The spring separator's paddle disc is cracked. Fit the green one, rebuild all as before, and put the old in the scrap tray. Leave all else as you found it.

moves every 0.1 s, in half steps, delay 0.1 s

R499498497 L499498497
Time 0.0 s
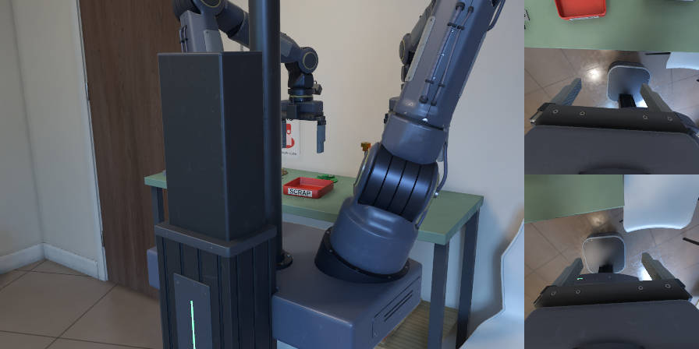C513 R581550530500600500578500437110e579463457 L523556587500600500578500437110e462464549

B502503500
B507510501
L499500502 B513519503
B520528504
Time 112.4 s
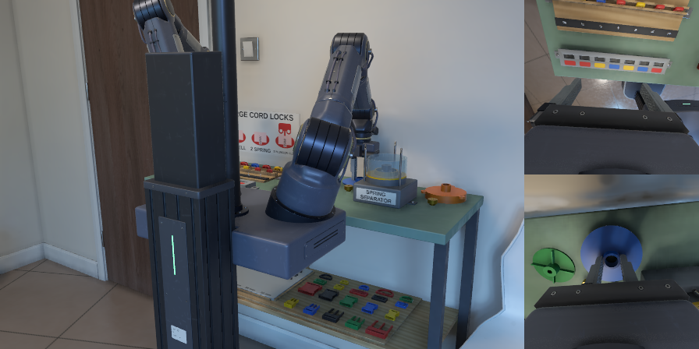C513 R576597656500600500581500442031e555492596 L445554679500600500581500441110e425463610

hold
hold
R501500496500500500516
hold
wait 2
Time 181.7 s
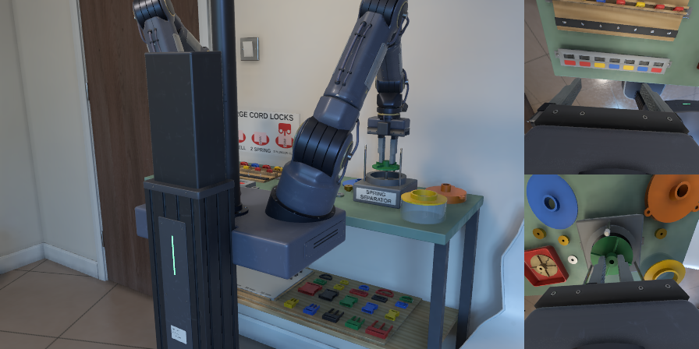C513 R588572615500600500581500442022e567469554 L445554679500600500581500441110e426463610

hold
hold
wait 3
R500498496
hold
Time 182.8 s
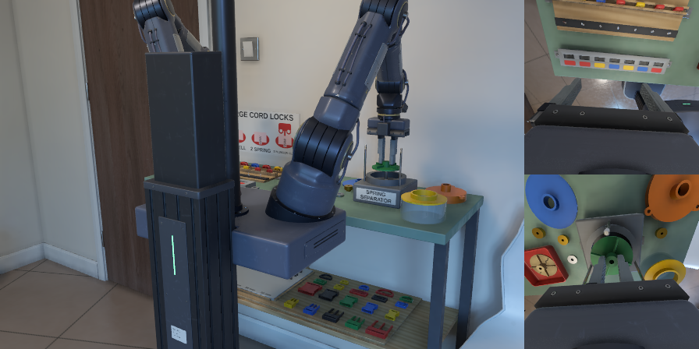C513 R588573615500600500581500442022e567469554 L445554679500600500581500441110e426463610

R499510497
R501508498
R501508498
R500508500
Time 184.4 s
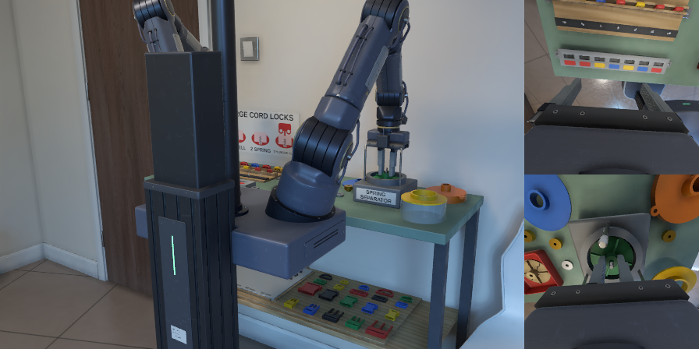C513 R588581615500600500581500442022e569472559 L445553679500600500581500441110e426463610

hold
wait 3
R500500500500500500519
hold
hold
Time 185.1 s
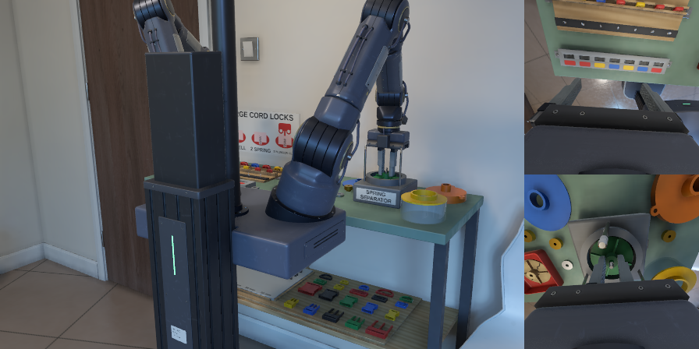C513 R588581615500600499581500441022e569472559 L445554679500600500581500441110e426463610

R499500497501498498500
R499498497
hold
hold
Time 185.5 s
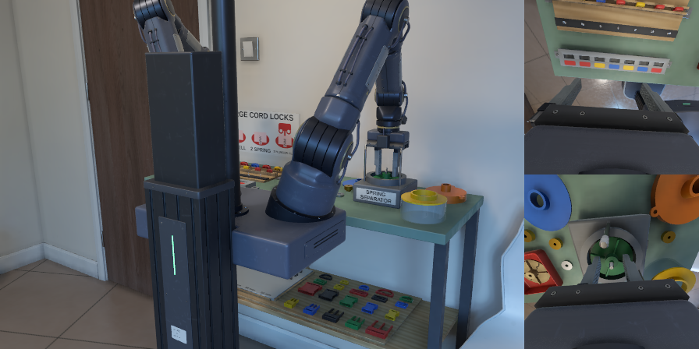C513 R588581615500600500582500442041e568471559 L445554679500600500581500441110e426463610

R499470497502510501500
R496436499502522501504
R481414504500544500500
R464408510500566500500
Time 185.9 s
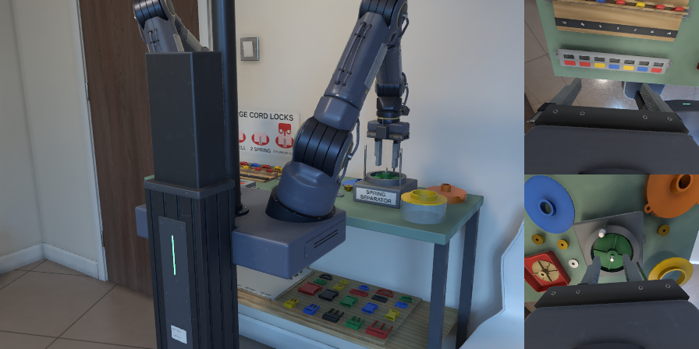C513 R587572615500600501574500433041e566469555 L445554679500600500581500441110e426463610

R443416514499576502500
R427432521499582502500
R415468525500586500500
R410504527500590500500
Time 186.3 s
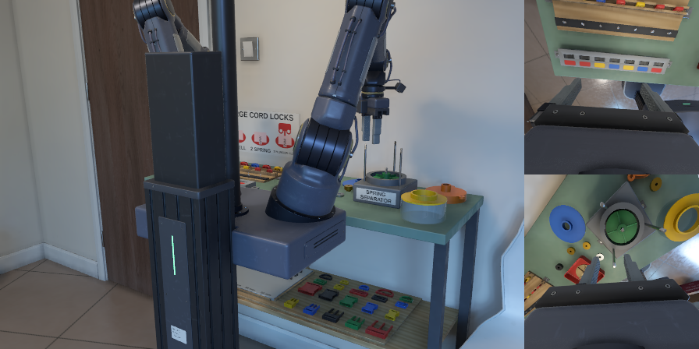C513 R571556620500600501516500401045e555464551 L445554679500600500581500441110e426463610

R420546523499582502500
R444576517500566500500
R461594511500554500500
R474602505502546501500
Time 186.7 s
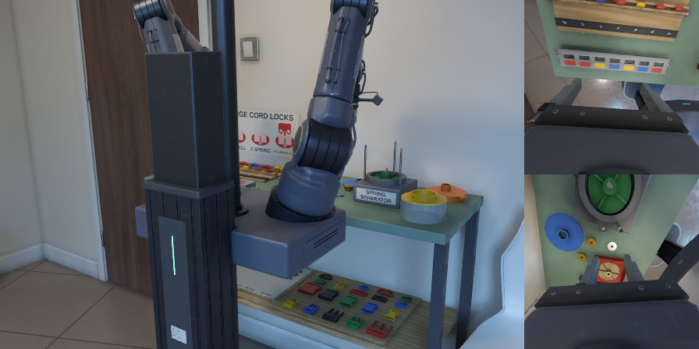C513 R558568624501600500468500405045e550464559 L445554679500600500581500441110e426463610

R484600502502538501500
R491594501502530501500
R498572499502520501500
R501546498502510501500
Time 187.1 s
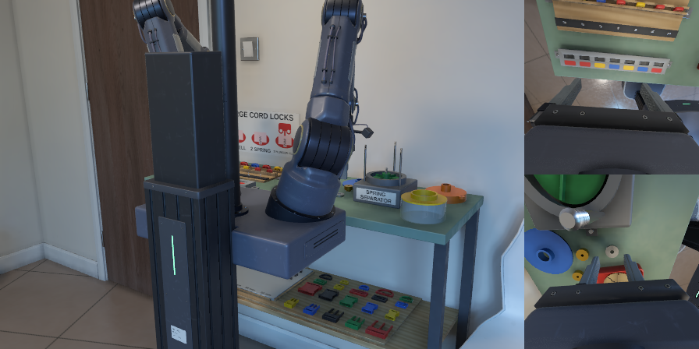C513 R555590625500600500444500417045e547470574 L445554679500600500581500441110e426463610

R500522496500504500500
hold
hold
hold
hold
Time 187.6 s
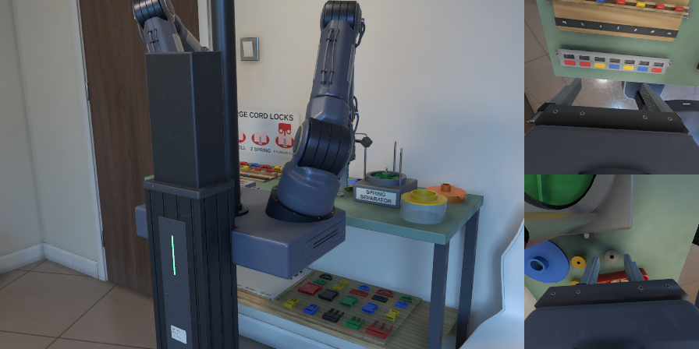C513 R555594625500600500442500419045e546473579 L445554679500600500581500441110e426463610

R501510498
R499520497
R499522497
R499518497
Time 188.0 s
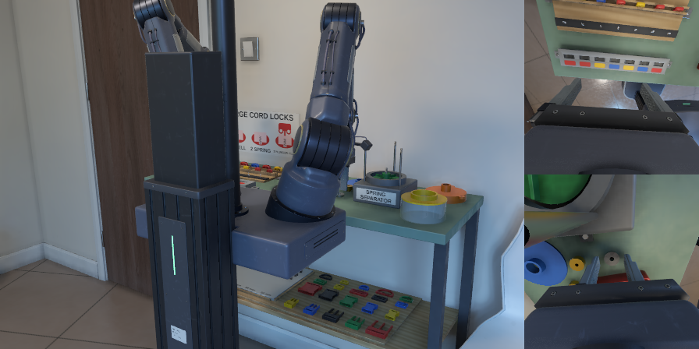C513 R555597625500600500442500419045e547474580 L445554679500600500581500441110e426463610

hold
R501502498
hold
R501498498500500500474
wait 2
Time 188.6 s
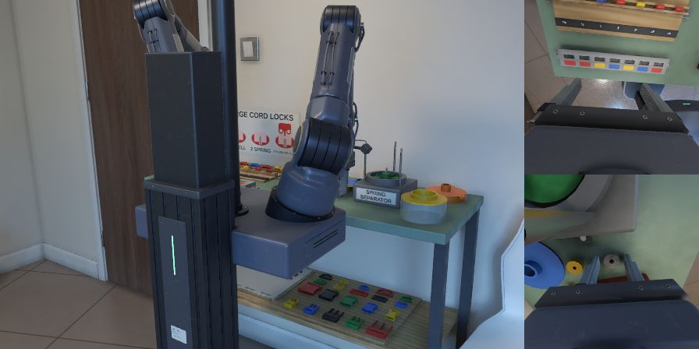C513 R555599625500600500442500419045e547476582 L445554679500600500581500441110e426463610

hold
hold
hold
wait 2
R501468498502494501500
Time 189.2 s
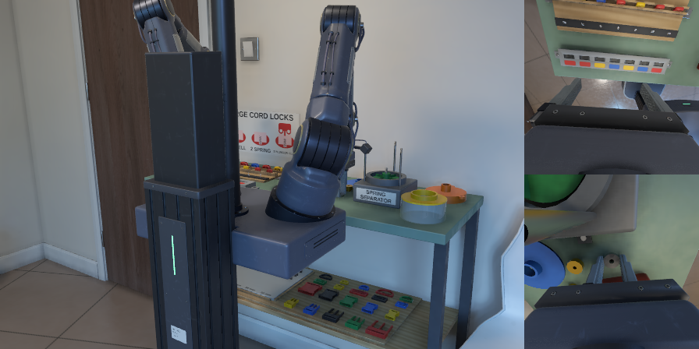C513 R555599625500600500442500419029e547476582 L445554679500600500581500441110e426463610

R501434498502488501500
R503408497500480500500
R508398495498472499500
R516392493500464500500
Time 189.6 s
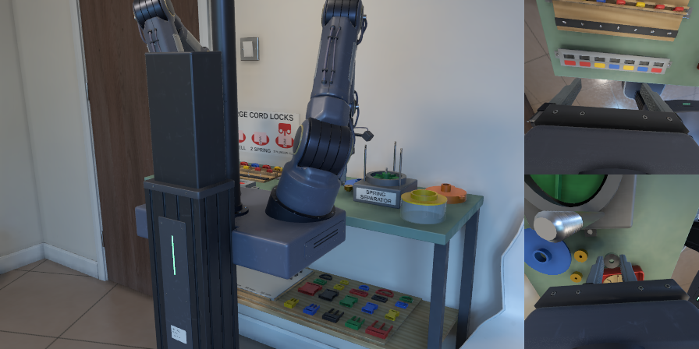C513 R555587625500600501449500414029e547470573 L445554679500600500581500441110e426463610

R523396490500460500500
R536398486500452500500
R548406482500444500500
R567430477500432500500
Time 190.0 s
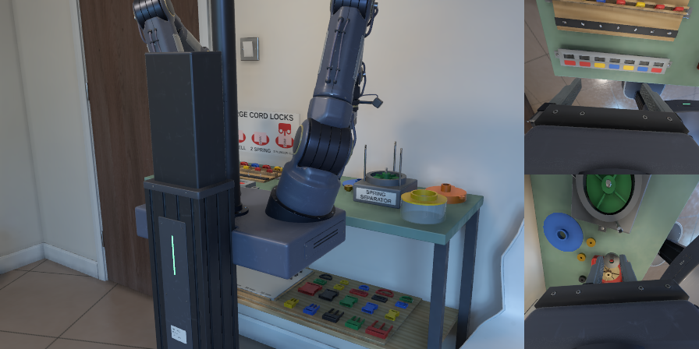C513 R561564623500600501478501402029e551464557 L445554679500600500581500441110e426463610

R584458472498418499500
R586502471498412499500
R582540472501412498500
R563570477501416498500
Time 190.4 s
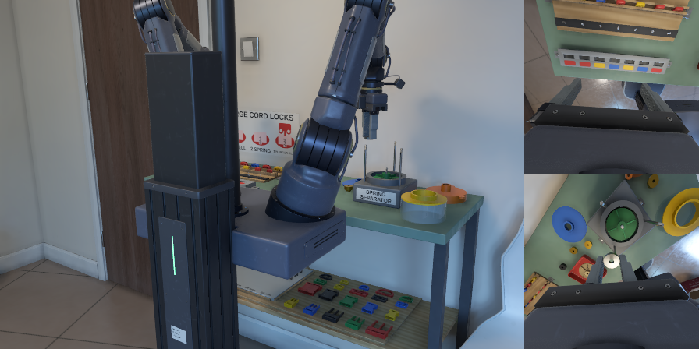C513 R577555618500600500536500407029e558464549 L445554679500600500581500441110e426463610

R543582484501424498500
R520568493500450500500
R506546496500472500500
R501520498
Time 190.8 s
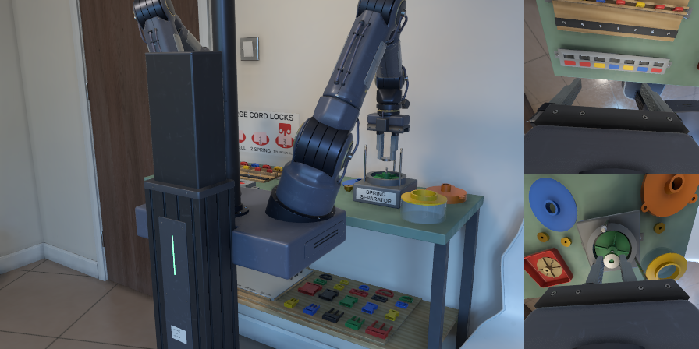C513 R587571615500600500578500438029e565468554 L445554679500600500581500441110e426463610

hold
hold
hold
R498502499
R498504499
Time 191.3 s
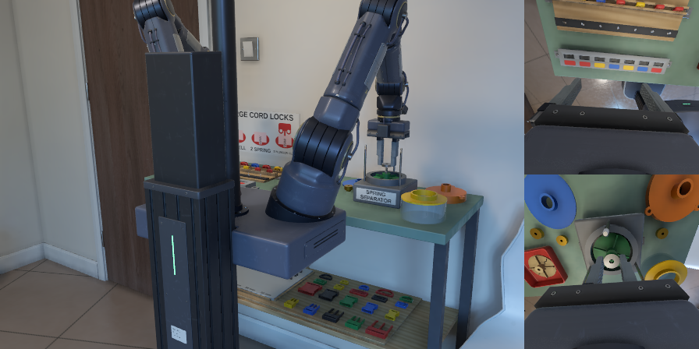C513 R588574615500600500581500441029e566469555 L445554679500600500581500441110e426463610

R499508497
R501508498
R501508498
R501508498
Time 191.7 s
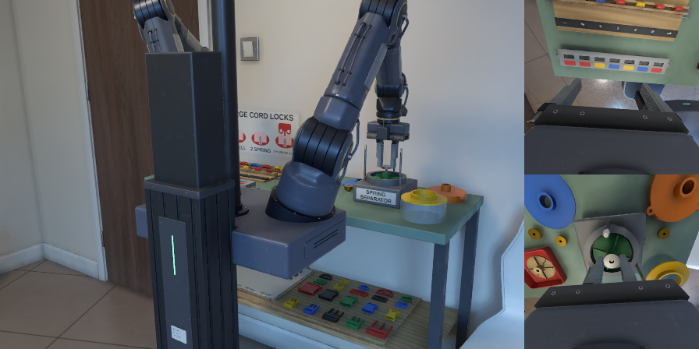C513 R587576615500600500581500441029e567470556 L445554679500600500581500441110e426463610

R501508498
R499508497
R499508497
R501508498
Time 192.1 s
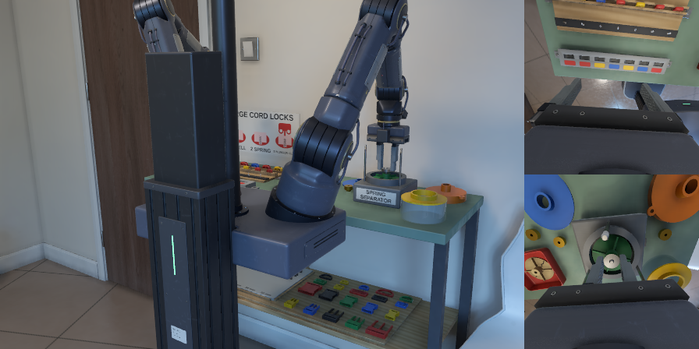C513 R587578615500600500581500441029e567470557 L445554679500600500581500441110e426463610

R501508498
R500508500
hold
R501498498
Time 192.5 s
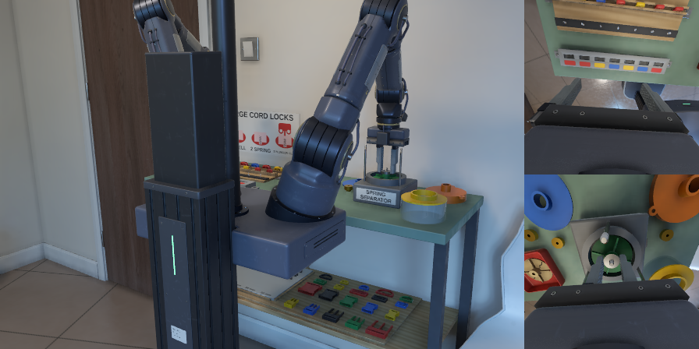C513 R588579615500600500581500441029e568471558 L445553679500600500581500441110e426463610

hold
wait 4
R498500499500500500515
hold
hold
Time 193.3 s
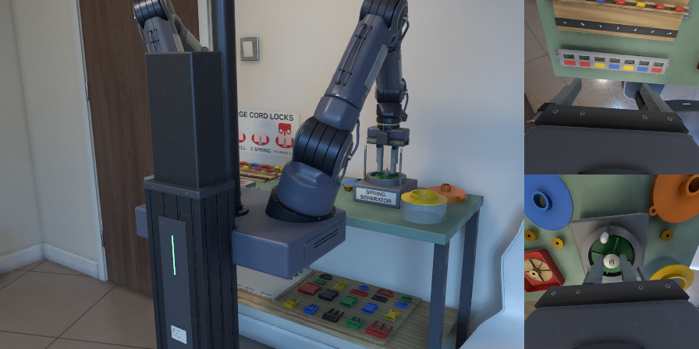C513 R588579615500600500581500441029e568471558 L445554679500600500581500441110e426463610

hold
R501498498
hold
hold
hold
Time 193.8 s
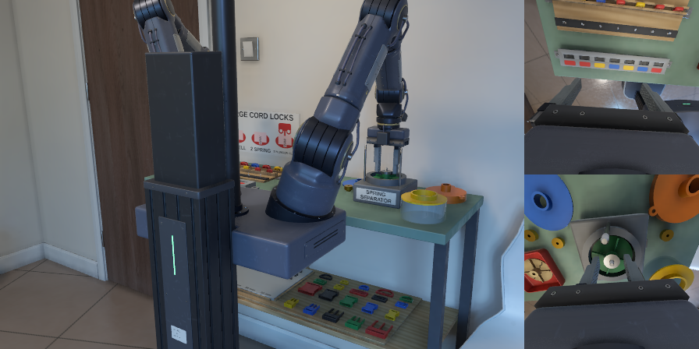C513 R588579615500600500581500441044e568471558 L445554679500600500581500441110e426463610

R499474497
R495450502502498501497
R469446524
R442456550500500500500
